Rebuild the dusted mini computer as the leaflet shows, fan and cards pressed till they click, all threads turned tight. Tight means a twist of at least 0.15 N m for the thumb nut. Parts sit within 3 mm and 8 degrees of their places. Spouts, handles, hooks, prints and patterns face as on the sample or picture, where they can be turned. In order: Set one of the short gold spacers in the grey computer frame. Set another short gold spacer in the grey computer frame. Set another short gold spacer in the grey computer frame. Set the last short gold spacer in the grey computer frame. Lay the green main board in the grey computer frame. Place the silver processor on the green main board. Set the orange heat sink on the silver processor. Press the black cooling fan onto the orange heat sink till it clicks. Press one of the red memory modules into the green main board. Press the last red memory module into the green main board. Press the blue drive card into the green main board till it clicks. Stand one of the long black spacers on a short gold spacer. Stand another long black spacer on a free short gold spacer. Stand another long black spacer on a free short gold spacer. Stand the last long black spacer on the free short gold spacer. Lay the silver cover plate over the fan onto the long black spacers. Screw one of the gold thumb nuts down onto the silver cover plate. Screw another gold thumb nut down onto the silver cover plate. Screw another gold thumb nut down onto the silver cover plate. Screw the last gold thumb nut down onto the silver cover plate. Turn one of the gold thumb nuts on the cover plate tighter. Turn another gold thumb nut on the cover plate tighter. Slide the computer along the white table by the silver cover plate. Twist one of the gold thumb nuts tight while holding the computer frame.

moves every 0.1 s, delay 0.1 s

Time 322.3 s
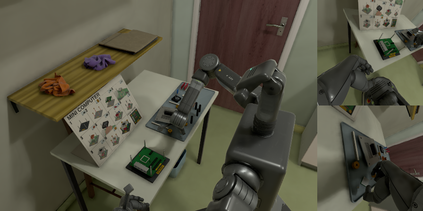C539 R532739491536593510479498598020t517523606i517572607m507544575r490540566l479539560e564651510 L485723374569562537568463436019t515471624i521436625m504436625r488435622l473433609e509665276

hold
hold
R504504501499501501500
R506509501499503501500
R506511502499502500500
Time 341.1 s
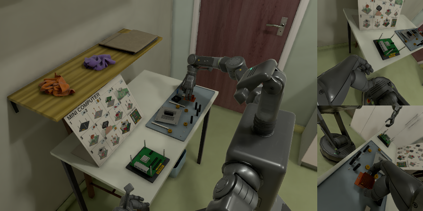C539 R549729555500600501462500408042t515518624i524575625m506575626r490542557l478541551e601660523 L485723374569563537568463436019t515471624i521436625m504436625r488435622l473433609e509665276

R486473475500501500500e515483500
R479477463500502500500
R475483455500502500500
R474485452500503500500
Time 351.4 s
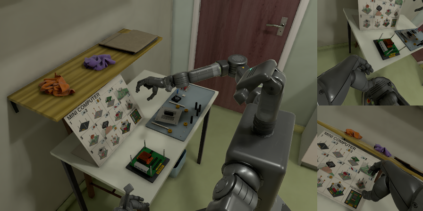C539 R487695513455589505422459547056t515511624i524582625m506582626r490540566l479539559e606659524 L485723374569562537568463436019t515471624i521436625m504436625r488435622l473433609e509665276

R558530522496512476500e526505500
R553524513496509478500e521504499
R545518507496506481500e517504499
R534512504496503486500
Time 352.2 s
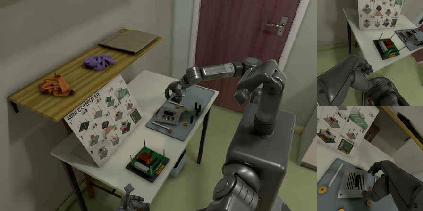C539 R522711522500600500423500564056t515511624i524582625m506582626r490540566l479539559e619661523 L485723374569563537568463436019t515471624i521436625m504436625r488435622l473433609e509665276

hold
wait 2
R499499500
hold
hold
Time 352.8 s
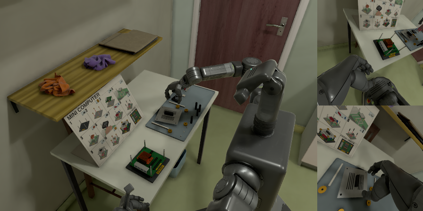C539 R521711522500600500423500564056t515511624i524582625m506582626r490540566l479539559e618661523 L485723374569563537568463436019t515471624i521436625m504436625r488435622l473433609e509665276

hold
R501493502t500499500i500501500m500501500
R501488506
R503491516i500501500
R505498526i500501500
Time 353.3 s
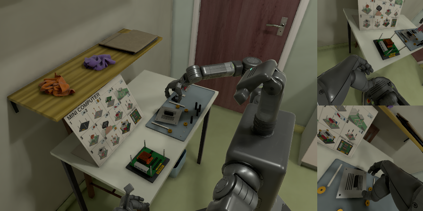C539 R521708524500600500423500564057t515511624i524582625m506583626r490540566l479539559e619661523 L485723374569563537568463436019t515471624i521436625m504436625r488435622l473433609e509665276

R508508536
R508516542
R509522546500500499500
R509523546
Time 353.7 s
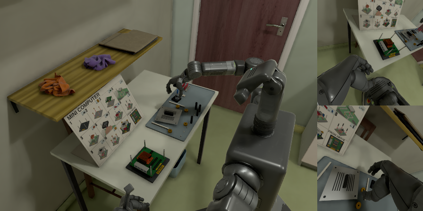C539 R524711537500600500423500564058t515510624i524583625m506583626r490540566l479539559e623662523 L485723374569563537568463436019t515471624i521436625m504436625r488435622l473433609e509665276

R509524545500499500500
R509525544
R507527537
R506528529e492504501
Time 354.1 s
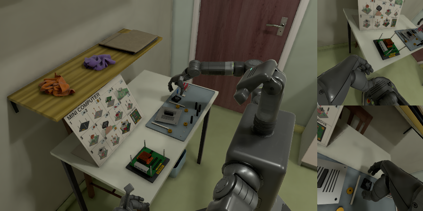C539 R528722557501600499422501563058t515510624i524583625m506583626r490540566l479539559e623664522 L485723374569563537568463436019t515471624i521436625m504436625r488435622l473433609e509665276

R504527517
R502522508
R500516501
R500508500
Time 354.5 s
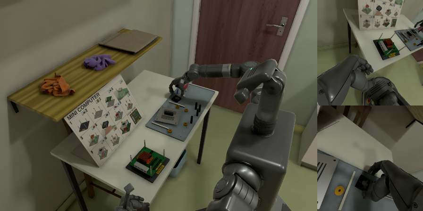C539 R530734566501600499422501563058t515510624i524583625m506583626r490540566l479539559e620667523 L485723374569563537568463436019t515471624i521436625m504436625r488435622l473433609e509665276

R500503500
hold
hold
hold
hold
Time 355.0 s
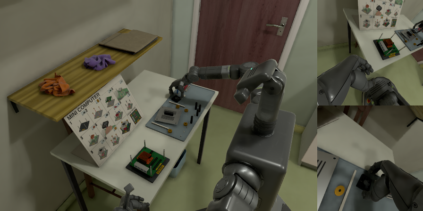C539 R530736566500600500422500563058t515510624i524583625m506583626r490540566l479539559e619667523 L485723374569563537568463436019t515471624i521436625m504436625r488435622l473433609e509665276

R501505499
R501510499
R501512499500501500500
R500510499
R500506499
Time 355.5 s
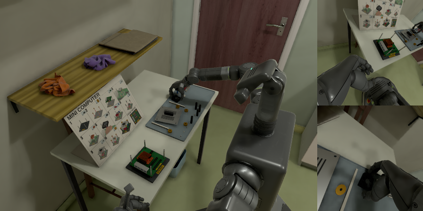C539 R530741565500600500423500564058t515510624i524583625m506583626r490540566l479539559e618669523 L485723374569563537568463436019t515471624i521436625m504436625r488435622l473433609e509665276

hold
hold
R500499500t500503500i500497500m500497500
Rt500505500i500495500m500495500
Rt500505500i500495500m500495500
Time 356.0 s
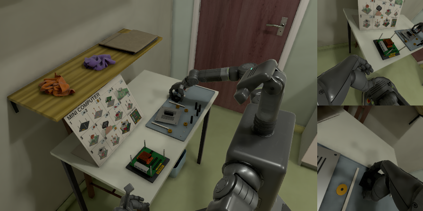C539 R530742565500600500423500564055t515512624i524582625m506582626r490540566l479539559e618669523 L485723374569563537568463436019t515471624i521436625m504436625r488435622l473433609e509665276

Rt500505500i500495500m501494500
Rt500504500i500495500m501494500
Rt500504500i500495500m500494500
Rt500499500i500495500m500500499
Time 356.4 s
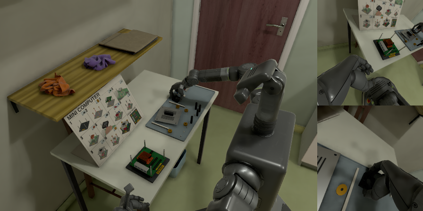C539 R530742565500600500423500564044t515516624i524576626m507575626r490540566l479539559e618669523 L485723374569563537568463436019t515471624i521436625m504436625r488435622l473433609e509665276

Rt500505500i500498500m500497499
Rt501514498i499495499m500494498r500500498l500500498
Rt501523495i499492498m499490497r500500497
R500498500t501523495i499491498m499489497l501500497
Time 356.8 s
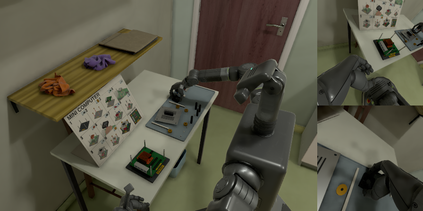C539 R530742565500600500423500564042t515517624i524574626m507574625r490540565l478539558e618669523 L485723374569563537568463436019t515471624i521436625m504436625r488435622l473433609e509665276

R500491500t501523495i499488498m500487497r500500497
R500485500r500500497l501501498
R500482499t502522495r500500497l501501498
R500484499r500500497l500500498
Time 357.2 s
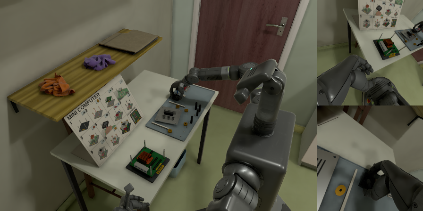C539 R530738566500600500423500564041t515518624i524574626m507574626r490540561l479540555e619668523 L485723374569563537568463436019t515471624i521436625m504436625r488435622l473433609e509665276

R500490500r500500497l500500498
hold
Rm499488496r500501498l500501498
hold
R500498499
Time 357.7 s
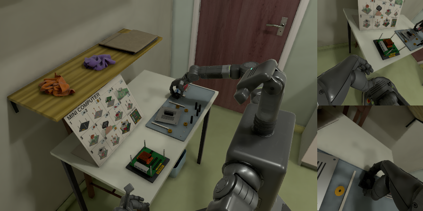C539 R530735565500600500423500564041t516518624i524574626m507574626r491540558l479540553e620667523 L485723374569563537568463436019t515471624i521436625m504436625r488435622l473433609e509665276

R499492495r499501499l500501499
R497485489
R492482477500499500500
R487482465500498500500r500502499
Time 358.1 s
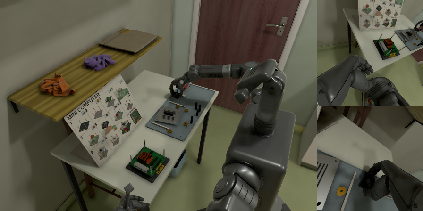C539 R529731562500600500423500564041t516518624i524574626m506573625r490541557l478542551e621666523 L485723374569563537568463436019t515471624i521436625m504436625r488435622l473433609e509665276

R483484456
R482486451500499500500e494496501
R481488448500498500500e489496502
R481489448e484498502
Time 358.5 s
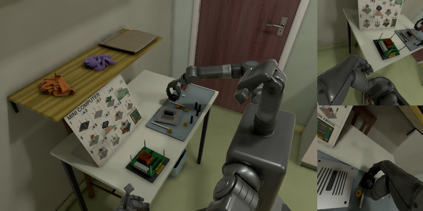C539 R521724543500600500422500562041t516518624i524574626m506573625r490543556l478542551e618665523 L485723374569563537568463436019t515471624i521436625m504436625r488435622l473433609e509665276

R481491448500499499500e480500502
R480491448500498500500e475500501
R481492448e471502500
R481492448500498500500e468501499
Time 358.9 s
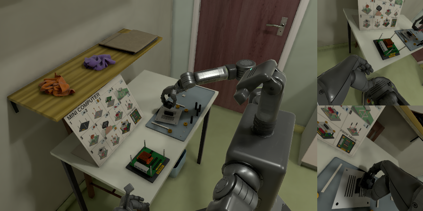C539 R513721521500600501420500560041t516518624i524574626m506573625r490543556l478542551e608665524 L485723374569563537568463436019t515471624i521436625m504436625r488435622l473433609e509665276

R481492447e464500498
R481492448500498499500e461500496
R482493449e458501493
R481492449500498500500e458500491
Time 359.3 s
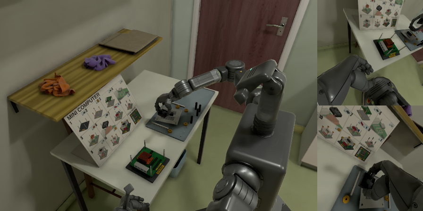C539 R505718498501600501419500558041t516518624i524574626m506573625r490543556l478542551e592665522 L485723374569562537568463436019t515471624i521436625m504436625r488435622l473433609e509665276

R481492448e455499487
R482492450500499500500e455499484
R482493450500498500500e455499481
R482495450e455499477
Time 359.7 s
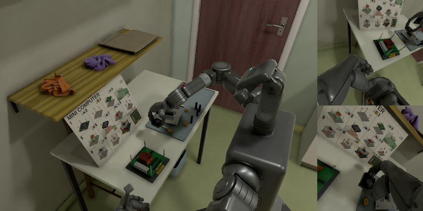C539 R498715479501600502418500557041t516518624i524574626m506573625r490543556l478542551e577665517 L485723374569563537568463436019t515471624i521436625m504436625r488435622l473433609e509665276

R483496452499499500500e457500474
R483497452500498500500e459501471
R484501454e462502470
R485504456500499500500e466503469
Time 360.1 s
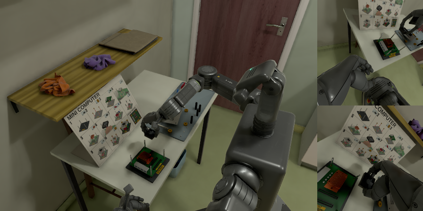C539 R488714455501600502416500555041t516518624i524574626m506573625r490543556l478542551e554665503 L485723374569562537568463436019t515471624i521436625m504436625r488435622l473433609e509665276

R488511464t500522495e473508473
R491516474500499500500e482510479
R496522486e491512488
R499521496
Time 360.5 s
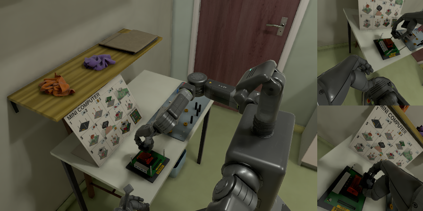C539 R484718441502600502416501554041t515518624i524573626m506573625r490543556l478542551e547668495 L485723374569562537568463436019t515471624i521436625m504436625r488435622l473433609e509665276

R502517500
R501509501
R501504501
hold
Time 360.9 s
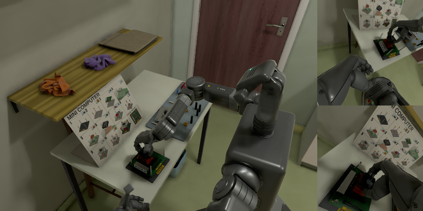C539 R483726440502600502416500554041t515517624i524573626m506573625r490543556l478542551e546672493 L485723374569562537568463436019t515471624i521436625m504436625r488435622l473433609e509665276

hold
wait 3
R502498500
hold
Rt502523495
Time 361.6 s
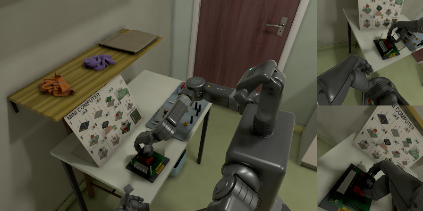C539 R483726440502600502416500554041t515517624i524573626m506573625r490543556l478542551e546672493 L485723374569562537568463436019t515471624i521436625m504436625r488435622l473433609e509665276

R501499501
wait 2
R501502501499500501500
R500504501498500501500
R500506501
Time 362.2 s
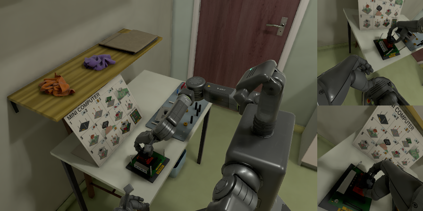C539 R483727440501600501416500554041t515518624i524573626m506573625r490543556l478542551e547673494 L485723374569562537568463436019t515471624i521436625m504436625r488435622l473433609e509665276

R501505501
R501503500
hold
hold
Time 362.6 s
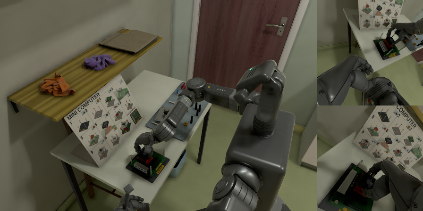C539 R483729441501600500416501554041t515518624i524573626m506573625r490543556l478542551e547674494 L485723374569562537568463436019t515471624i521436625m504436625r488435622l473433609e509665276

hold
R502502500t504534490i498484496m499483494
R502505500t505542485i498479494m499479492
R501507500m499478492
R501509500t505543484i498478493
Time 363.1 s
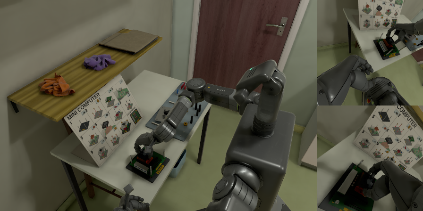C539 R483730440500600500416500554040t515518624i523573625m506573625r490543556l478542551e547675494 L485723374569562537568463436019t515471624i521436625m504436625r488435622l473433609e509665276

R501512500i498478494
R501515500
R501518500
R502520500
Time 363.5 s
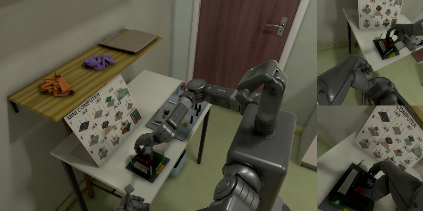C539 R483730440499600500416499554040t515518624i523573625m506573625r490543556l478542551e547675494 L486723374569563537568463436019t515471624i521436625m504436625r488435622l473433609e509665276

R502520500
R502519500
R502515500
R502510500e499500499
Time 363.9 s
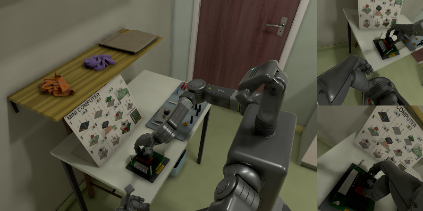C539 R483730440499600500416499554040t514518624i523572625m506572624r490543556l478542551e547676493 L486723374569563537568463436019t515471624i521436625m504436625r488435622l473433609e509665276

R502505500
R502501500
R502497500
R502494500
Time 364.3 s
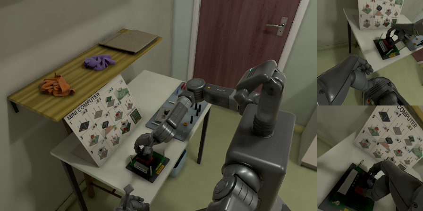C539 R483730440501600500416500554040t515517624i523572625m506572625r490543556l478542551e547674494 L485723374569562537568463436019t515471624i521436625m504436625r488435622l473433609e509665276

hold
hold
hold
R502499501t503543484
R502500501t502534490i498484496m500483494
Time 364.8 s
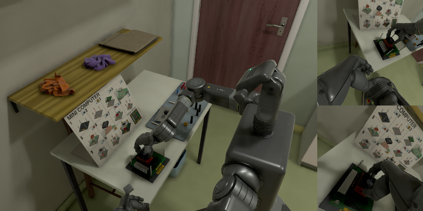C539 R483729440501600500416501554040t516518624i523573625m506572625r490543556l478542551e547674494 L485723374569562537568463436019t515471624i521436625m504436625r488435622l473433609e509665276

Rt501512498i500494499m500494498
Rt500499500i500501500m500501500
R501499500t500499500i500501500
R501499500500500499500t500499500i500502500m500501500
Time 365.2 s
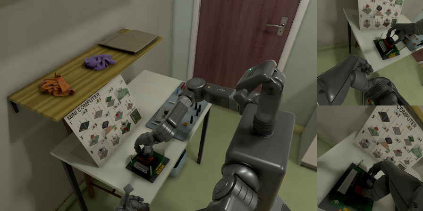C539 R483729440501600500416500554044t515515624i524574625m506574625r490543556l478542551e547674494 L485723374569562537568463436019t515471624i521436625m504436625r488435622l473433609e509665276

Rt500499500i500502500m500502500
Rt500495500i500505500m500505500r500499501l500499501
Rt500494500i500507500m500508500r500499502l500500503
Rt500497500i500505500m500506500r500498506l500499504
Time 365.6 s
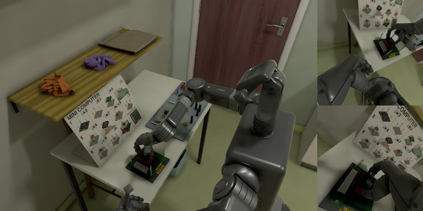C539 R483729440502600500416501554048t515513624i524577625m506577625r490543556l478542551e547674494 L485723374569562537568463436019t515471624i521436625m504436625r488435622l473433609e509665276

Rm500503500r500499504
Rt500501500l501498505
Rt500501500r500498503l501498503
Rt500501500r500498503l501499503
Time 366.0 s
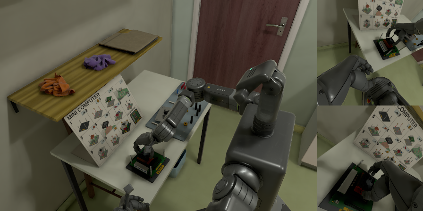C539 R483729440502600500416501554057t515510624i524582625m506582625r490541561l478540557e547674494 L485723374569562537568463436019t515471624i521436625m504436625r488435622l473433609e509665276

Rr500499503
Rl500500501
R501498500r500501501l500500501
R501493500r500501501
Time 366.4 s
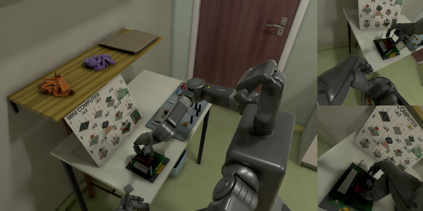C539 R483729440502600500416501554056t515511624i524582625m506582625r490539565l479539559e547674494 L485723374569562537568463436019t515471624i521436625m504436625r488435622l473433609e509665276

R501486501r500501501
R501479501
R501475500
R502478500
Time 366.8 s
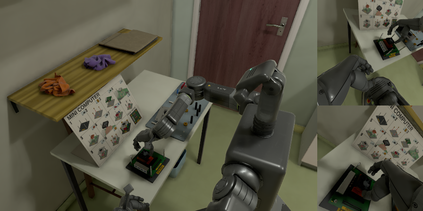C539 R483723440502600500416501554056t515511624i524582625m506582625r490540566l479539560e547671494 L485723374569562537568463436019t515471624i521436625m504436625r488435622l473433609e509665276

R501485500
R501492501e499493500
hold
hold
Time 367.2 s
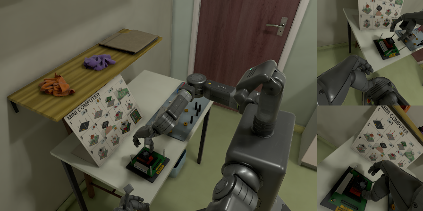C539 R483717440502600500416501554056t515511624i524582625m506582625r490540566l479539560e546668494 L485723374569562537568463436019t515471624i521436625m504436625r488435622l473433609e509665276

hold
Ri500502500m500499500
Rt500495501i498508501m499488495
Rt500487501i495516501m499470480
Rt500480499i494517499m500466462
Rt500483498i494514497m501476460
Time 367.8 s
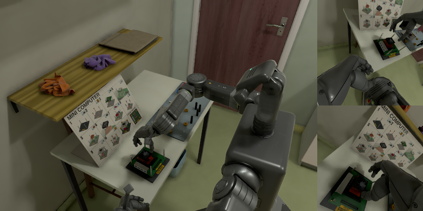C539 R483717440502600500416501554059t515505625i521591627m505567618r490540566l479539560e546667494 L485723374569562537568463436019t515471624i521436625m504436625r488435622l473433609e509665276

hold
Rt500496499
Rm500500494
hold
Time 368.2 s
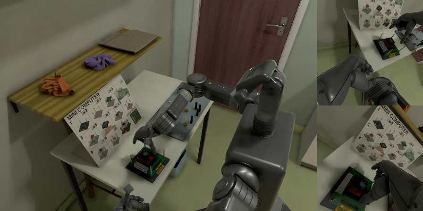C539 R483717440502600500416501554071t515489623i516605624m506543579r490540566l479539560e546667494 L485723374569562537568463436019t515471624i521436625m504436625r488435622l473433609e509665276

R502496503t500509501i499495501
R504491508500500501500t500511501i499490501
R509488518t500512501i500488501
R514489530501500501500t500512500i500487500
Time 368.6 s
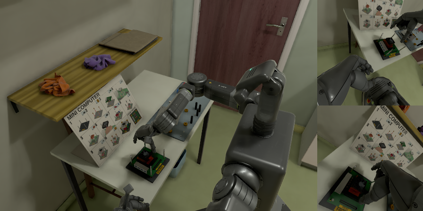C539 R484715442501600500415501553058t515497624i515597625m506544575r490540566l479539560e549666498 L485723374569562537568463436019t515471624i521436625m504436625r488435622l473433609e509665276

R518492541t500512500i500487500
R520496547501500501500t500512500i500487500e538495532
R521499549t500512500i500487500e542495531
R522499550501500502500t500511500i500488500e546497529
